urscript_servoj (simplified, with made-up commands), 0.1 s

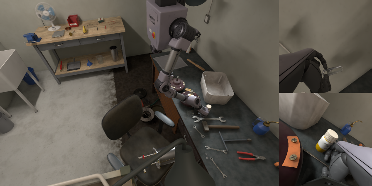R joints -31 14 82 -25 -22 57, 240 -401 760, 0 0 -100, 90 -43 0, 8, tips 15 30 109, 22 63 109, 5 44 74, -11 40 66, -27 37 60. L joints -6 6 123 0 -52 0, 508 301 1093, 47 8 -88, -88 5 -47, 9, tips 15 -28 108, 22 -59 110, 5 -45 63, -12 -43 56, -28 -40 51. Torso joints 619. Base. Camera -400 -952 1818, 13 67 -73, 97 -25 -6
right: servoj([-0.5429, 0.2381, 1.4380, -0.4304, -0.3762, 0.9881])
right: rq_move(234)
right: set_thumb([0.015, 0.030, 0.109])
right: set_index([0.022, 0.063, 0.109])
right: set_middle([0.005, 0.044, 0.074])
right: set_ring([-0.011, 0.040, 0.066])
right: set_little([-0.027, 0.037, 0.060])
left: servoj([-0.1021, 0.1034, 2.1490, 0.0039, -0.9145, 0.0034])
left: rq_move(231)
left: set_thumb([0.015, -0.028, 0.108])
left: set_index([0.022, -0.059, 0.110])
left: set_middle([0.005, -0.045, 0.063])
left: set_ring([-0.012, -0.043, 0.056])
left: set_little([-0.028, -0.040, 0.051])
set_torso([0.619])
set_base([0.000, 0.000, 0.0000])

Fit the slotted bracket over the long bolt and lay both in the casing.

right: servoj([-0.5317, 0.2329, 1.4107, -0.4511, -0.3593, 1.0041])
right: rq_move(233)
right: set_index([0.022, 0.063, 0.110])
right: set_middle([0.005, 0.044, 0.075])
left: servoj([-0.1015, 0.1058, 2.1492, 0.0052, -0.9151, 0.0047])
left: rq_move(255)
left: set_thumb([0.017, -0.037, 0.105])
left: set_index([0.021, -0.051, 0.105])
left: set_little([-0.027, -0.039, 0.051])
set_base([0.000, 0.000, -0.0001])
